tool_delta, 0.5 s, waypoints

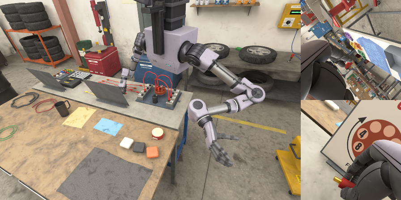R -348 938 1358, -2 98 -18, -27 -18 -95, 12, tips 15 32 124, 21 58 125, 5 58 125, -12 43 56, -28 40 51. L 285 574 374, 85 18 -50, 53 -30 79, 96, tips 15 12 123, 26 -105 124, 5 -106 125, -16 -106 122, -40 -102 103. Base. Camera 1019, -5 61 79, 100 8 0

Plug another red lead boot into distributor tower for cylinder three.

R490495460477480469488t504528489i499484494m500487494r500499500l500500500 L500500500 B500500500
